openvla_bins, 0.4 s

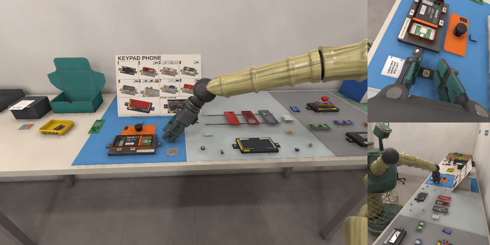R -58 45 725, -58 69 43, -4 -56 83, 37. Base. Camera 470, 0 -83 -56

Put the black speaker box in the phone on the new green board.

101 107 101 128 128 128 71 128 128 128
